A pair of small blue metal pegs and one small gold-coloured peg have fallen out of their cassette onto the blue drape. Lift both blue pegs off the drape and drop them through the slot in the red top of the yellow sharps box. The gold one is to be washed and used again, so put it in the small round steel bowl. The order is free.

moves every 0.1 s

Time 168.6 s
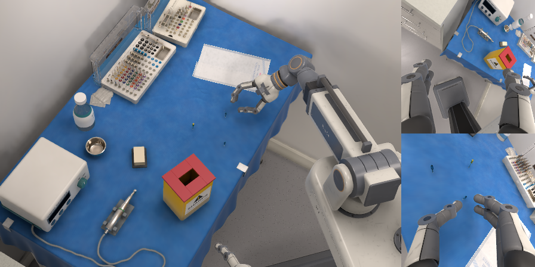C560 R560902507428568486446459574021t500481645i512518646m488518646e610852492 L532831341457584534506465594126t500575645i512426647m488426647e581791323

R499500499
R492508497
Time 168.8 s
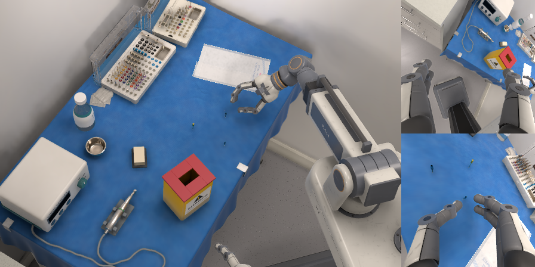C560 R560902507428568486446459574021t500481645i512518646m488518646e610852492 L532831341457584534506465594126t500575645i512426647m488426647e581791323

R485517494
R484520493
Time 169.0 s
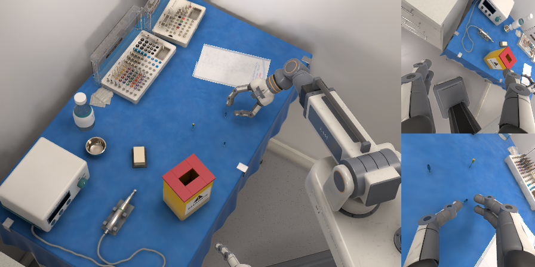C560 R556907505428568486446459574021t500481645i512518646m488518646e608855491 L532831341457584534506465594126t500575645i512426647m488426647e581791323

R486517494
R490512495
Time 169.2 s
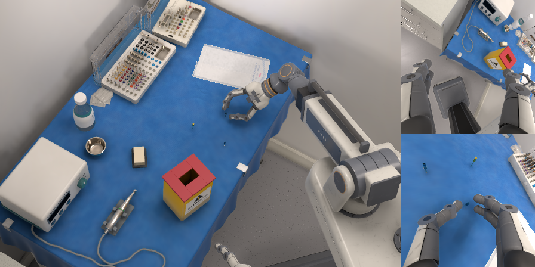C560 R553910504428568486446459574021t500481645i512518646m488518646e605858491 L532831341457584534506465594126t500575645i512426647m488426647e581791323

R493508496
R496504498
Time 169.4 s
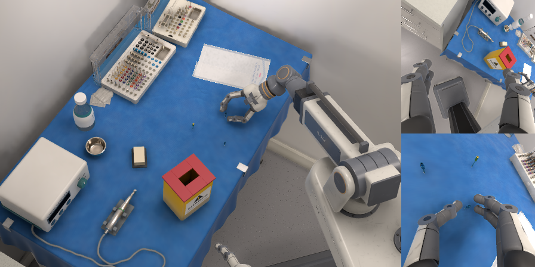C560 R552912503428568486446459574021t500481645i512518646m488518646e604860490 L532831341457584534506465594126t500575645i512426647m488426647e581791323

R498502499
hold
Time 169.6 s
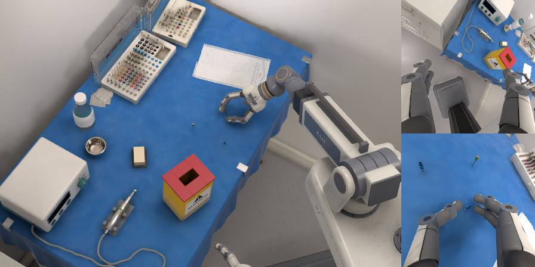C560 R552913503428568486446459574021t500481645i512518646m488518646e604861490 L532831341457584534506465594126t500575645i512426647m488426647e581791323

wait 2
Rt500505500i500496500m500496500
hold
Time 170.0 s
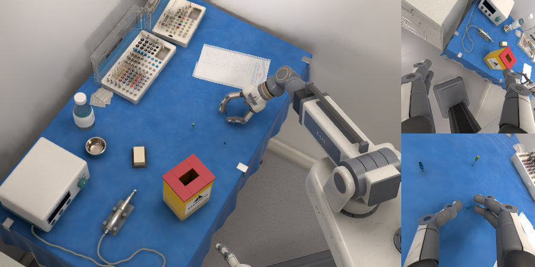C560 R552913503428568486446459574019t500482645i512518646m488518646e604861490 L532831341457584534506465594126t500575645i512426647m488426647e581791323

Rt500505500i500495500m500495500
Rt500505500i500495500m500495500
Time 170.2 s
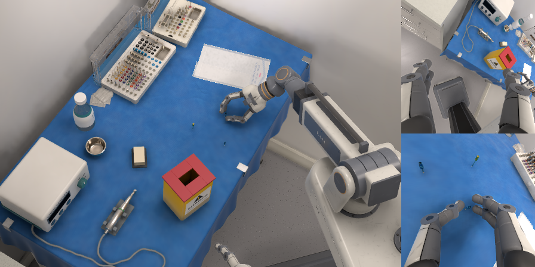C560 R552913503428568486446459574012t500485645i512515646m488515646e604861490 L532831341457584534506465594126t500575645i512426647m488426647e581791323

Rt500505500i500495500m500495500
Rt500505500i500495500m500495500
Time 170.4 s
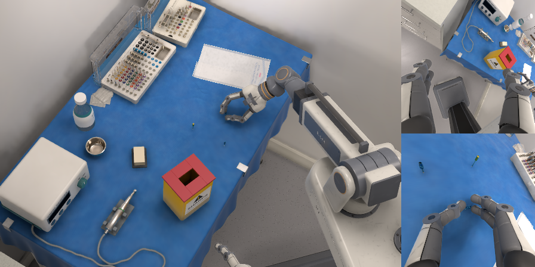C560 R552913503428568486446459574007t500488645i512512647m488512647e604861490 L532831341457584534506465594126t500575645i512426647m488426647e581791323

Rt500505500i500495500m500495500
Rt500505500i500495500m500495500
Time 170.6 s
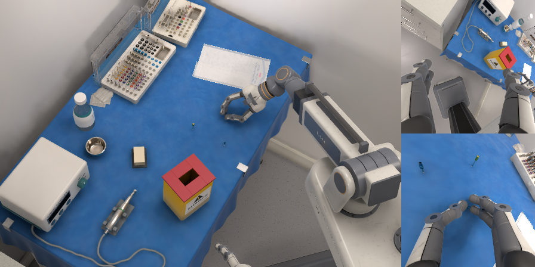C560 R552913503428568486446459574001t500491645i512509647m488509647e604861490 L532831341457584534506465594126t500575645i512426647m488426647e581791323

Rt500501500i500495500m500499500
Rt500502498i500499499m500498498
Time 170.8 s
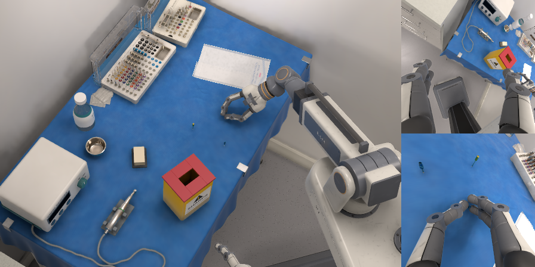C560 R552913503428568486446459574000t500492646i512506647m488509647e604861490 L532831341457584534506465594126t500575645i512426647m488426647e581791323

Rt500505497i500498498m500495497
Rt500508496i500497498m500493497
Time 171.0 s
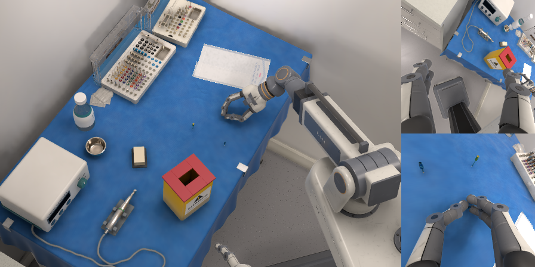C560 R552913503428568486446459574000t500492645i512505646m488508646e604861490 L532831341457584534506465594126t500575645i512426647m488426647e581791323

Ri500497498
R499493498500498500500
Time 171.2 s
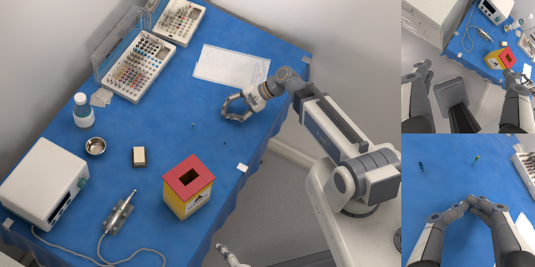C560 R552913503428568486446459574000t500494644i512504645m488508646e604861490 L532831341457584534506465594126t500575645i512426647m488426647e581791323

R497483495500496500500m500493497
R492472488500493500500
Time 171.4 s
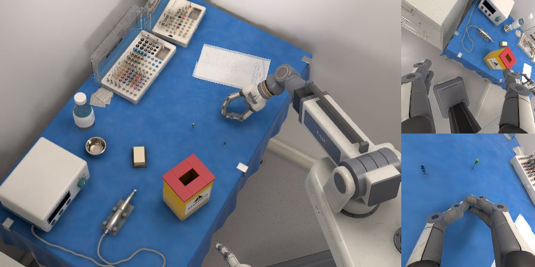C560 R551910503429568484444459572000t500494644i512504644m488508646e603858490 L532831341457584534506465594126t500575645i512426647m488426647e581791323

R487464481500490500500
R483459474500487500500
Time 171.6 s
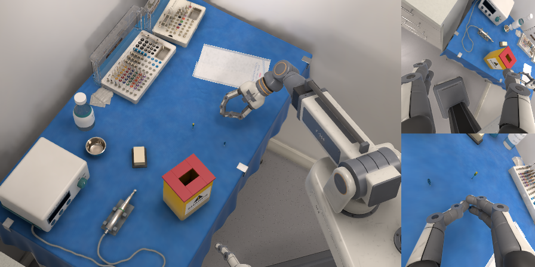C560 R549903499430569479440459569000t500494644i512504644m488508646e600853489 L532831341457584534506465594126t500575645i512426647m488426647e581791323

R481458469500486500500
R479460465499486500500
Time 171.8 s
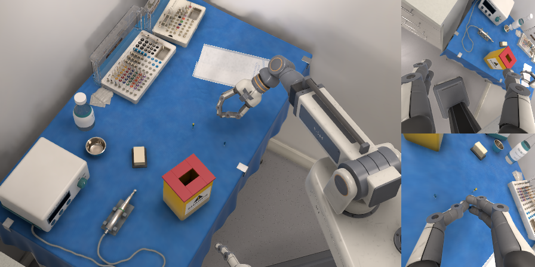C560 R545894493433569472433460562000t500494644i512504644m488508646e596846487 L532831341457584534506465594126t500575645i512426647m488426647e581791323

R478462463499486500500
R478463461499486500500
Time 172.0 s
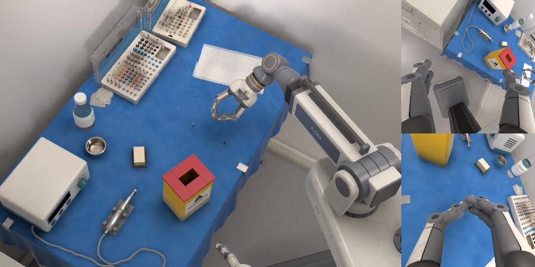C560 R540886485436569465427460555000t500494644i512504644m488508646e591840484 L532831341457584534506465594126t500575645i512426647m488426647e581791323

R479465459499486500500
R479468456499486500500
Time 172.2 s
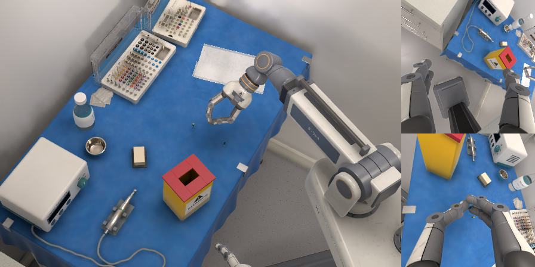C560 R535879476441569459421461548000t500494644i512504644m488508646e586834480 L532831341457584534506465594126t500575645i512426647m488426647e581791323

R479471455499486501500
R480474453500486501500
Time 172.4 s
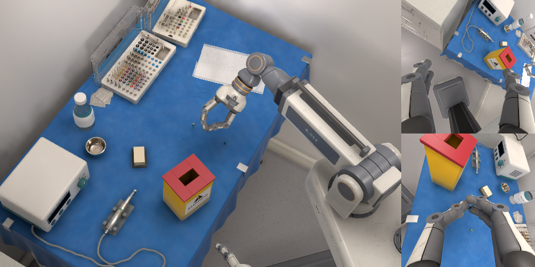C560 R531873467445569453417461540000t500494644i512504644m488508646e581829476 L532831341457584534506465594126t500575645i512426647m488426647e581791323

R481477451500486500500
R482481449499486500500
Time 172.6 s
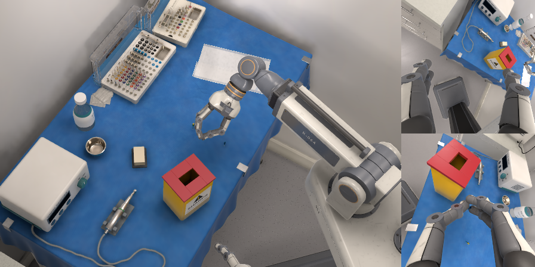C560 R527868456450569448413461531000t500494644i512504644m488508646e575826470 L532831341457584534506465594126t500575645i512426647m488426647e581791323

R482486448499486500500
R485492449499487500500
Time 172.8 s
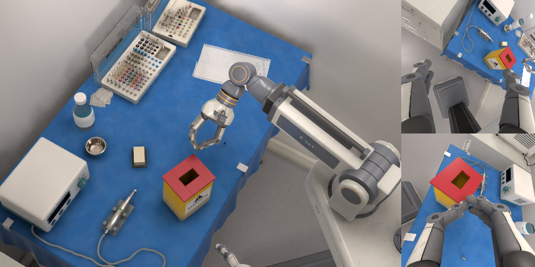C560 R523865445456569443410461522000t500494644i512504644m488508646e570823464 L532831341457584534506465594126t500575645i512426647m488426647e581791323

R488501452499488500500
R492508461499489501500
